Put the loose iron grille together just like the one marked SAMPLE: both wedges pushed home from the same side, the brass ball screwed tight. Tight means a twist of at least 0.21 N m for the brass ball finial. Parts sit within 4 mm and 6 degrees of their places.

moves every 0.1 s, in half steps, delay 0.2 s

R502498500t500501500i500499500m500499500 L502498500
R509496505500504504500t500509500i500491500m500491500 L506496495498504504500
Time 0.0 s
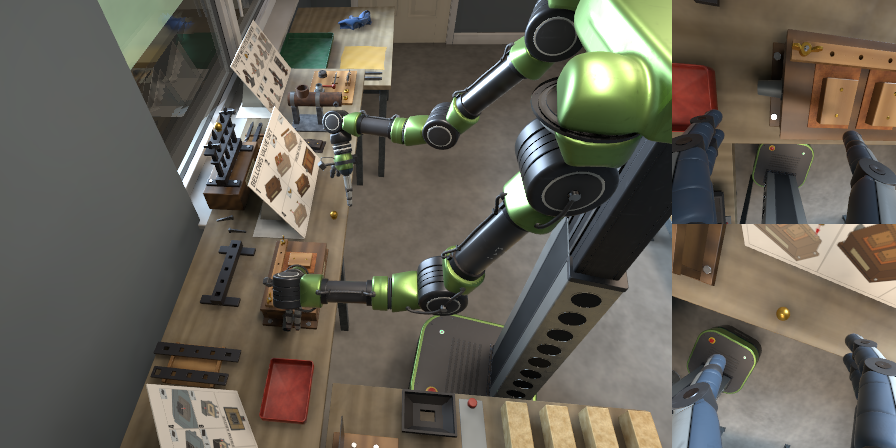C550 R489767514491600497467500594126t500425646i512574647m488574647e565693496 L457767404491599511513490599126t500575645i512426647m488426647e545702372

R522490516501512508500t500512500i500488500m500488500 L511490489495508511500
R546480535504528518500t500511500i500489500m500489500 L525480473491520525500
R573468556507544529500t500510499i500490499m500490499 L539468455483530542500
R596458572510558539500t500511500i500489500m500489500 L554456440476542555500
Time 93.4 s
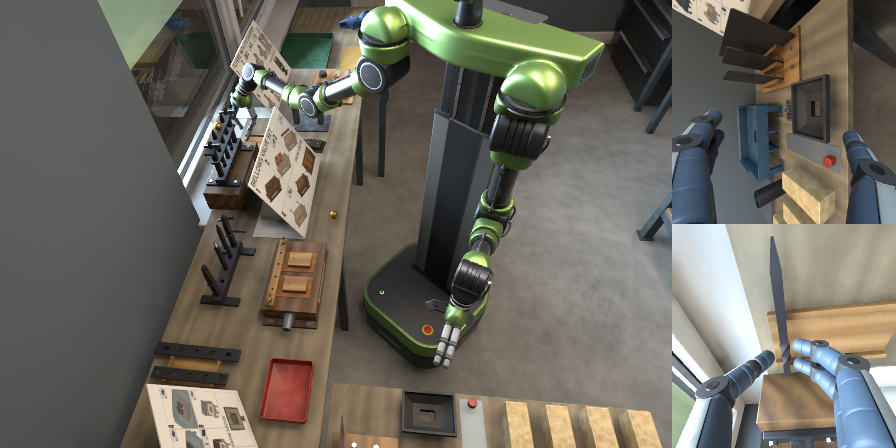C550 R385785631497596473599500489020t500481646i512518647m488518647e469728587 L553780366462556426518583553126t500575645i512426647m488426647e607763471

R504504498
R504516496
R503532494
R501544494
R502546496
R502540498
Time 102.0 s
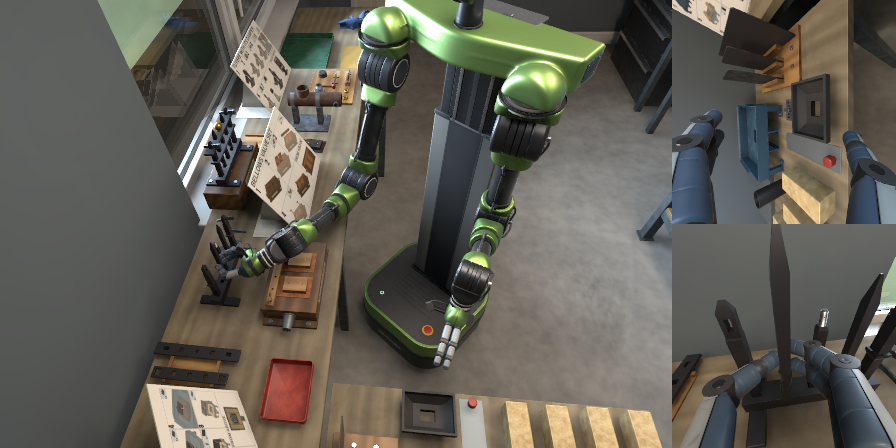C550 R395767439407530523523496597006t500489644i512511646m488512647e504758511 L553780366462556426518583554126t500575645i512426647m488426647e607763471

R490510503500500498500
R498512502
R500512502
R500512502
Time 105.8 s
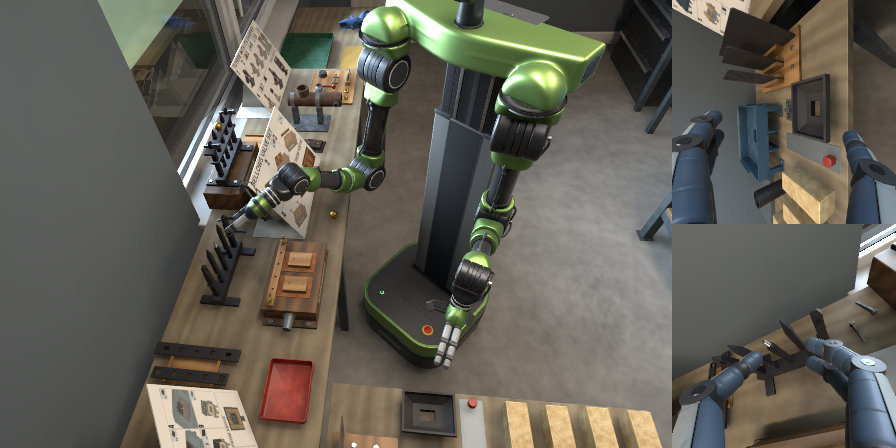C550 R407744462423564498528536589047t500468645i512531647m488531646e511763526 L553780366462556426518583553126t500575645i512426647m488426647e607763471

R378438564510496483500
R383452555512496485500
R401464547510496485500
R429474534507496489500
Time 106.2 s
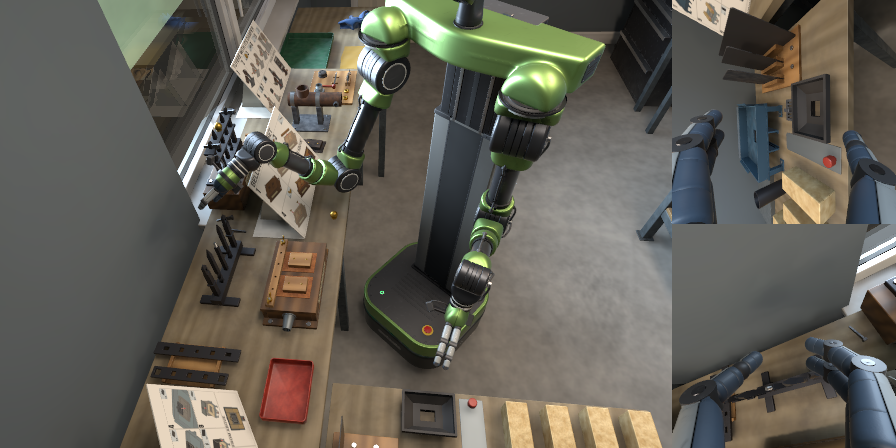C550 R387732474431572498530531590047t500468645i512531647m488531646e491756520 L553780366462556426518583554126t500575645i512426647m488426647e607763471

R456484523503498494500
R479492512
hold
hold
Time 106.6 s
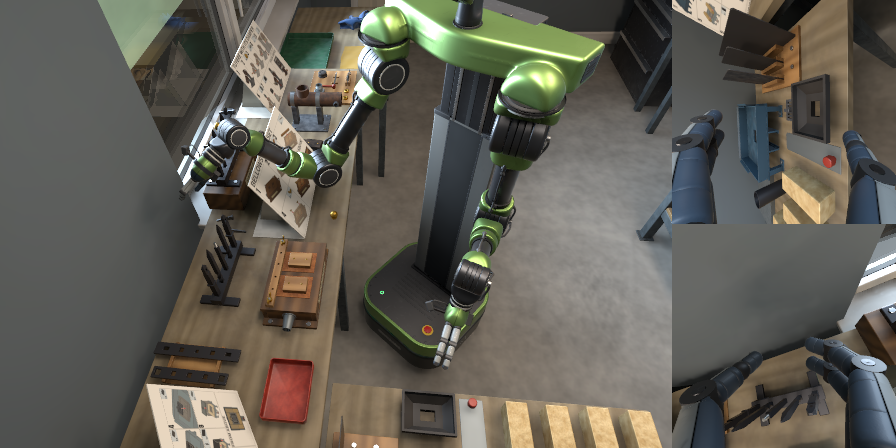C550 R374728479436577500530525592047t500468645i512531647m488531646e475748519 L553780366462556426518583553126t500575645i512426647m488426647e607763471

hold
R502498500
hold
R502498498
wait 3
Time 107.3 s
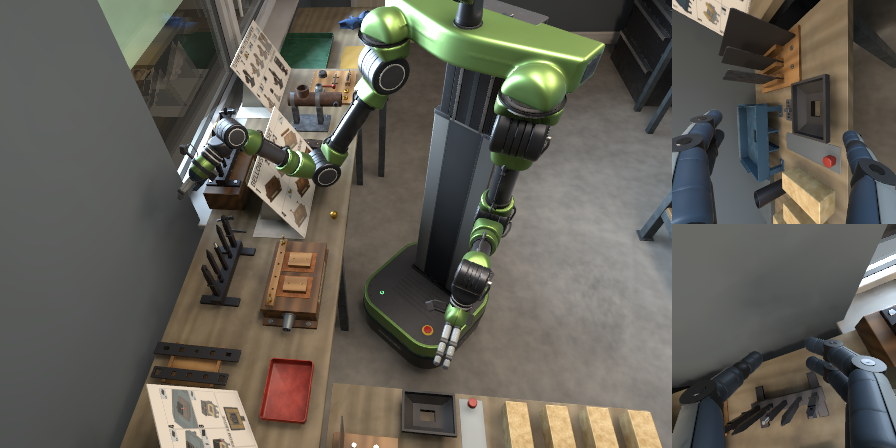C550 R374728479436577500530525592047t500468645i512531647m488531646e474747519 L553780366462556426518583553126t500575645i512426647m488426647e607763471

B500500501
B504501508
B512504520
B520507535
R499500490502500500500 B527510548
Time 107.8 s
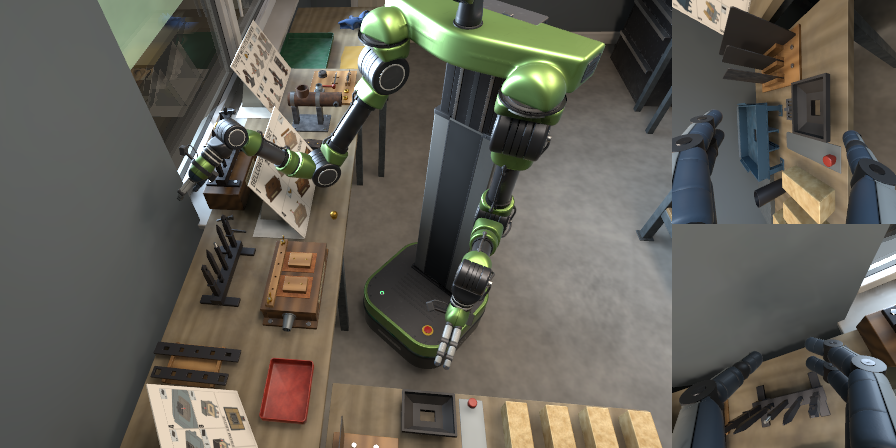C550 R374728477436577499529525592047t500468645i512531647m488531646e474747517 L554780366463556426517583553126t500575645i512426647m488426647e607763471

B533512559
B538514566
B540516571
B540516573
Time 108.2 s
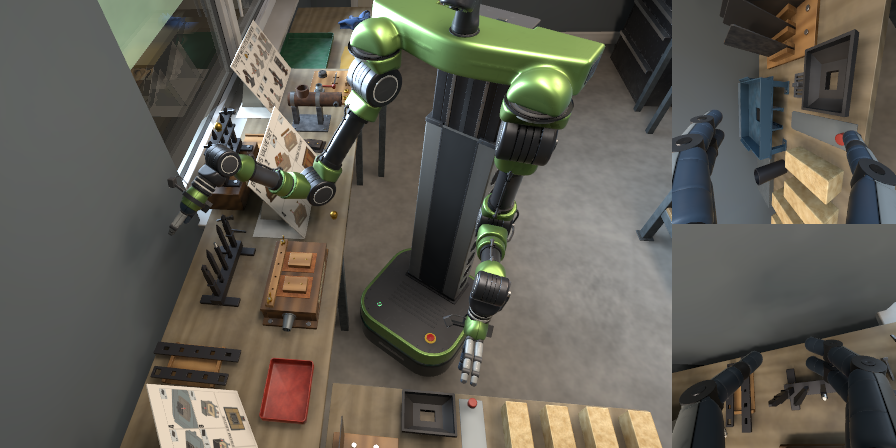C550 R375728439437577491516525595047t500468645i512531647m488531646e469747492 L569780353474556421510583555126t500575645i512426647m488426647e607763465

R506496503 B539515571
B537514566
B532512558
B526510547
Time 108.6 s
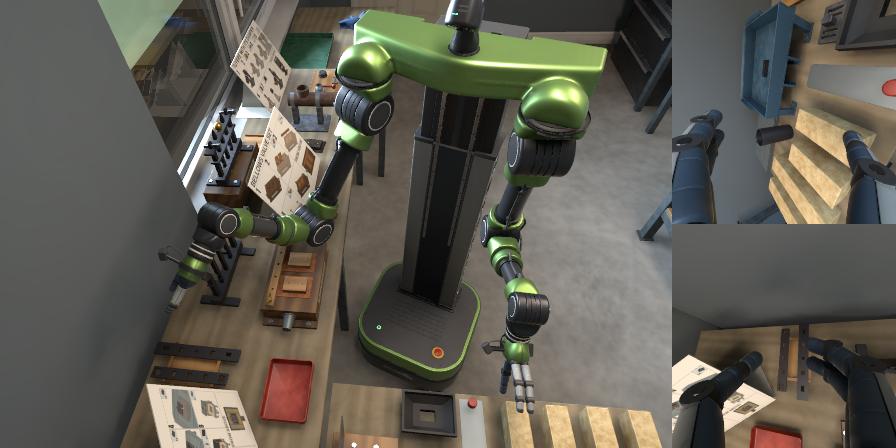C550 R389728379440577478496524597047t500468645i512531647m488531646e468747452 L596780338491556418498583556126t500575645i512426647m488426647e609763455

B519507534
B511504520
hold
hold
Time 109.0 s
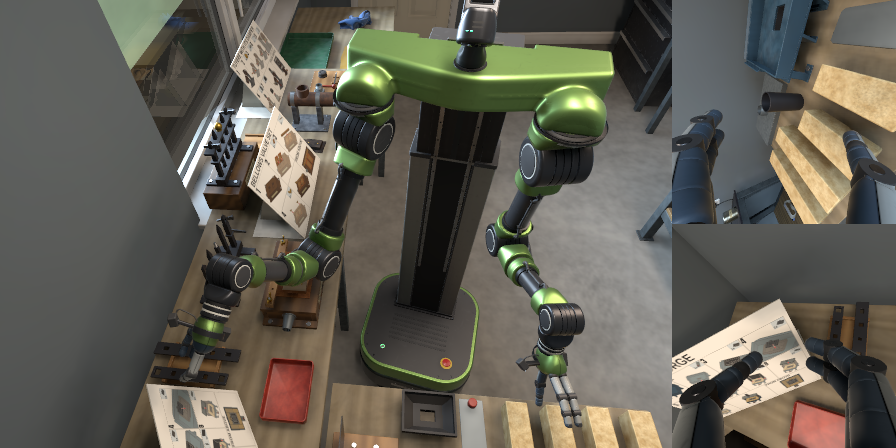C550 R405728342444577470482524595047t500468645i512531647m488531646e473747426 L617780331503556417489582556126t500575645i512426647m488426647e612763449

hold
hold
hold
hold
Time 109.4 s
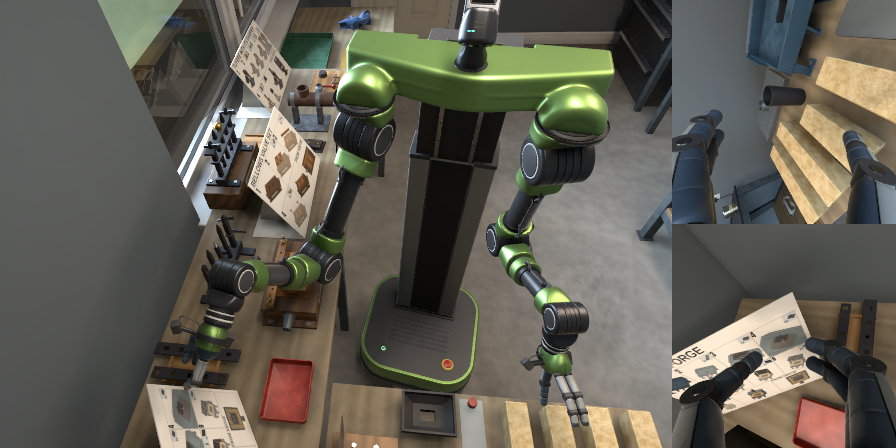C550 R407727340444577468480525595047t500468645i512531647m488531646e474747424 L618780332504556417489583555126t500575645i512426647m488426647e612763449

hold
hold
hold
hold
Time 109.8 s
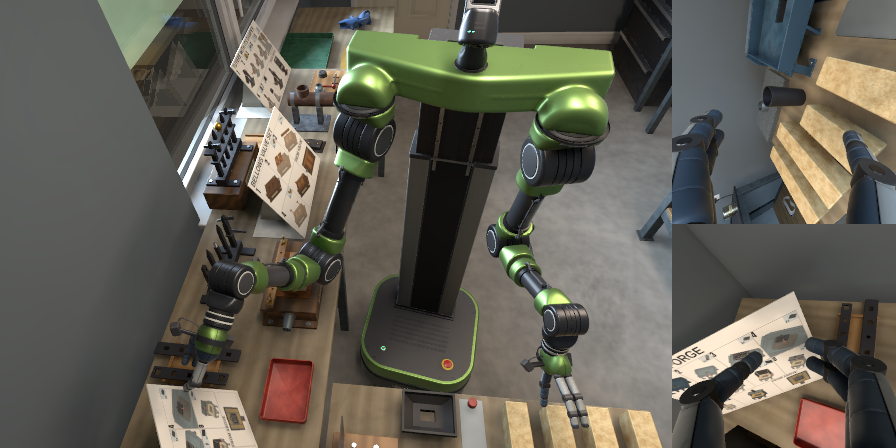C550 R407728339444577469480524595047t500468645i512531647m488531646e474747423 L618780331504556417489583555126t500575645i512426647m488426647e612763449

hold
R493504509500502498500
R480512518498504496500
R458530539495506492500
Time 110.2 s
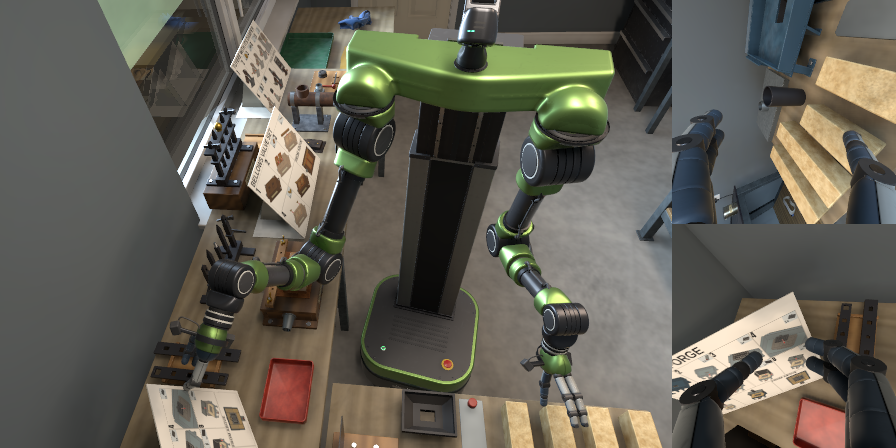C550 R406728339444577469480525595047t500468645i512531647m488531646e474747424 L618780331504556417489583555126t500575645i512426647m488426647e612763449

R442544559495510490500
R434560578494512487500
R437572587498514484500
R439586583504516479500
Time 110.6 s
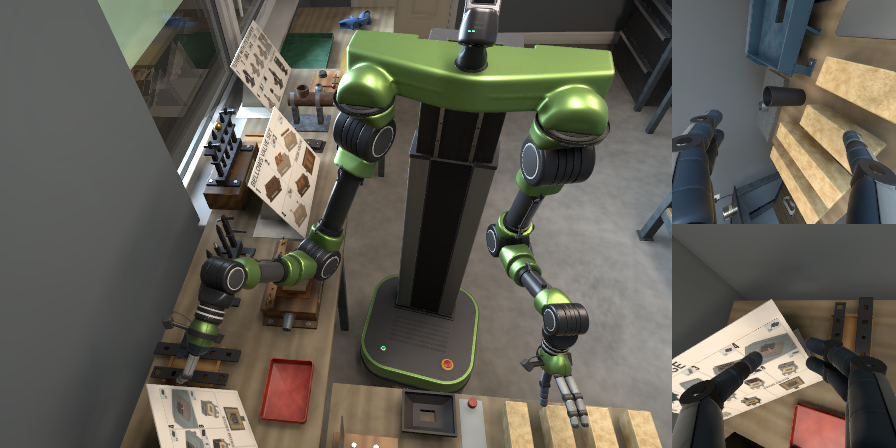C550 R399734346447579469486527595047t500468645i512531647m488531646e472749428 L618780331504556417489583555126t500575645i512426647m488426647e612763449

R441596571511518475500
R443608551517516468500
R443616534522514461500
R450622524525510453500
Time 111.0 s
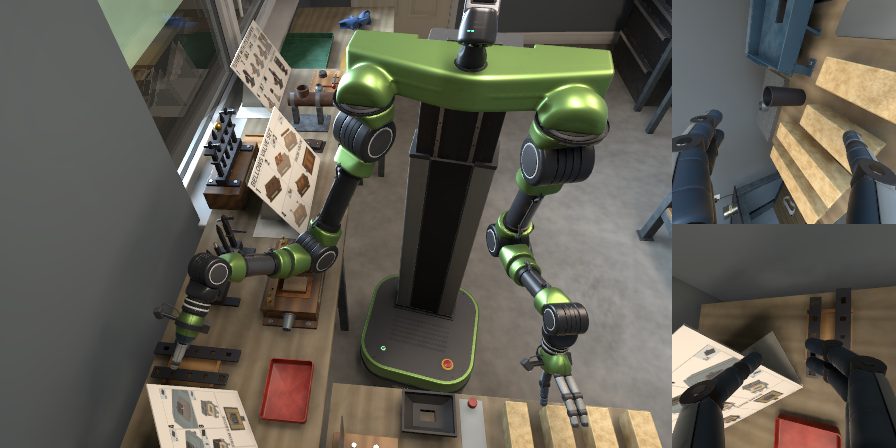C550 R388750360455586477499526597047t500468645i512531647m488531646e470751436 L618780331504556417489583555126t500575645i512426647m488426647e612763449

R457622515527508449500
R469610511523506451500
R479592506519504458500
R489564507513504468500
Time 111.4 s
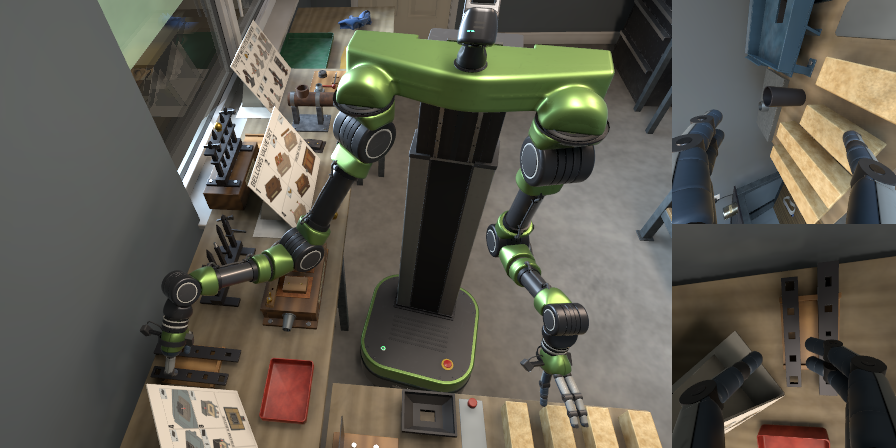C550 R379772364481598493510509599047t500468645i512531647m488531646e461745433 L618780331504556417489583555126t500575645i512426647m488426647e612763449

R496538504508502481500
R500518502
R500506500502500498500
hold
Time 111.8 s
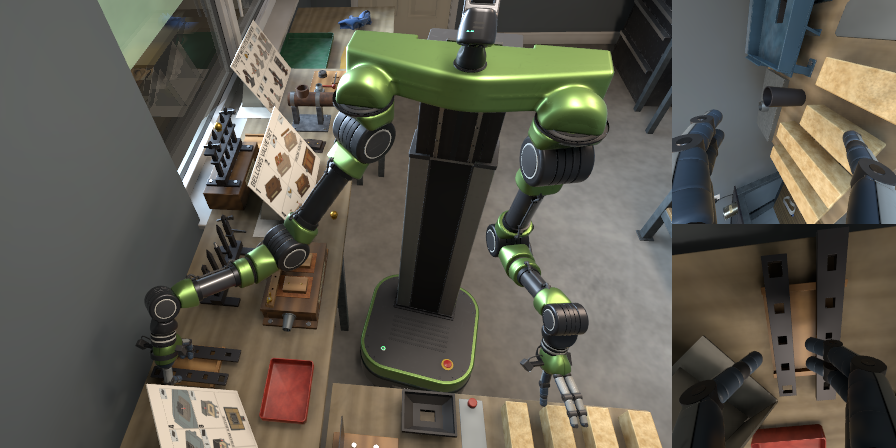C550 R377784365500600501513499599047t500468645i512531647m488531646e452737429 L618780331504556417489583555126t500575645i512426647m488426647e612763449

hold
R502496502
hold
hold
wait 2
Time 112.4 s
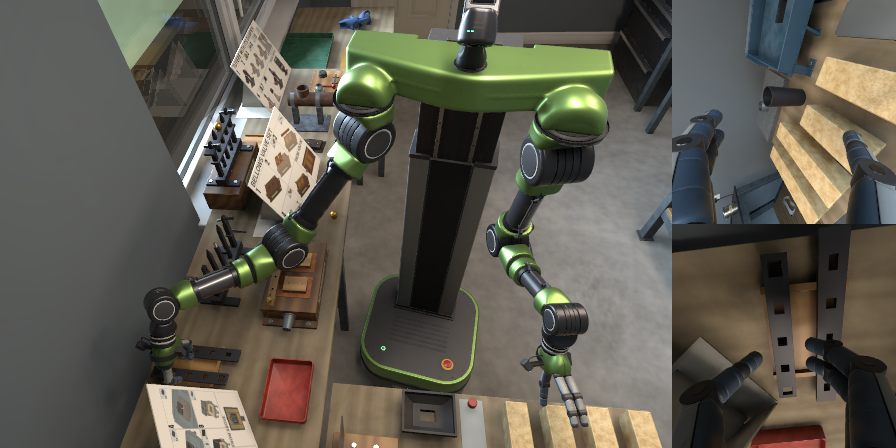C550 R377784365500600502513498599047t500468645i512531647m488531646e451736429 L618780331504556417489583555126t500575645i512426647m488426647e612763449

R502506500
R502518500
R502536500
R502548500
R502550500
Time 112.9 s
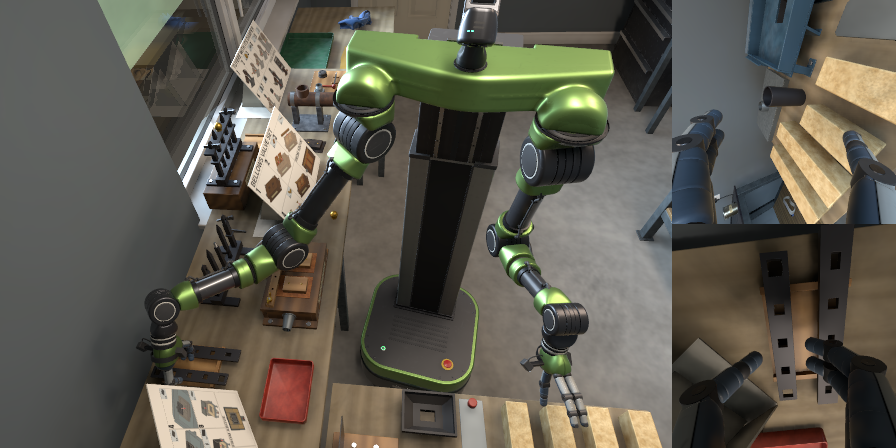C550 R377786365500600502513498599047t500468645i512531647m488531646e451736429 L618780331504556417489583555126t500575645i512426647m488426647e612763449

R502544500
R502532502
R502518502
R502508502
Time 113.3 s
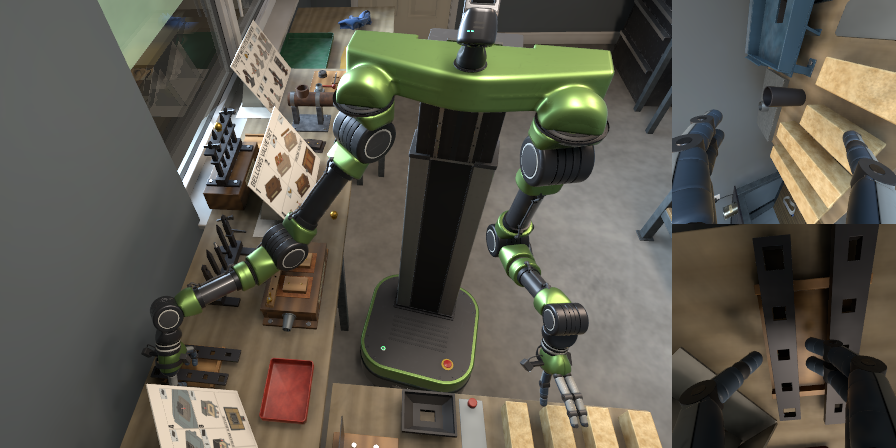C550 R377795365500600502513498599047t500468645i512531647m488531646e451736429 L618780331504556417489583555126t500575645i512426647m488426647e612763449

hold
hold
hold
R502498500t500504500i500496500m500496500
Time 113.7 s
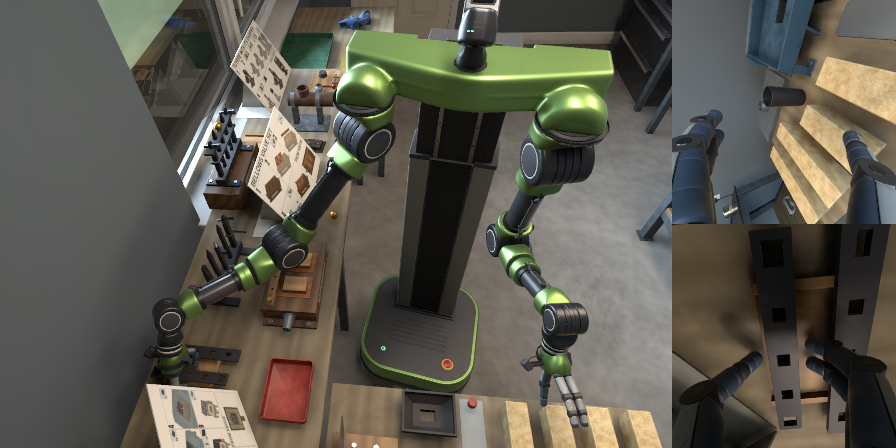C550 R377797365500600502513498599047t500468645i512531647m488531646e451736429 L618780331504556417489583555126t500575645i512426647m488426647e612763449

R502500500t500505500i500495500
Rt500505500i500495500m500496500
Rt500505500i500495500m500496500
Rt500505500i500495500m500496500
Rt500505500i500495500m500496500
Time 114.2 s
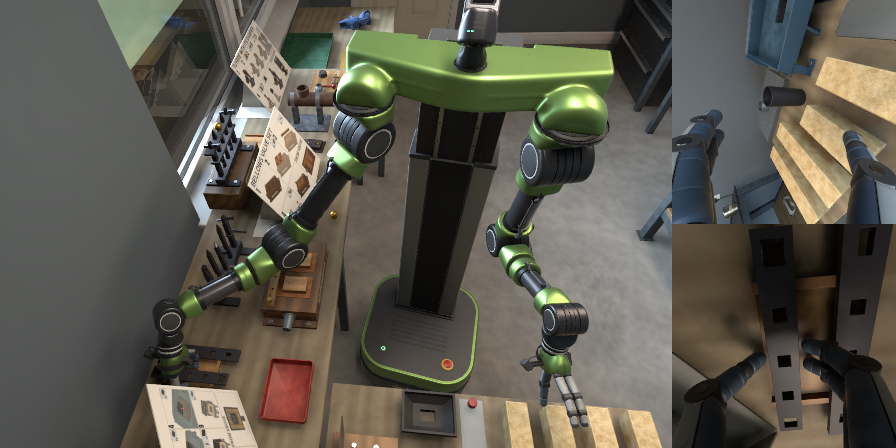C550 R377798364500600502513498599038t500472645i512527647m488528646e451735429 L618780331504556417489583555126t500575645i512426647m488426647e612763449

R502494502t500505500i500495500m500496500
R502490502t500501500i500499500m500496500
R502480502m500496501
R502470502t500507498i500494498m500497499
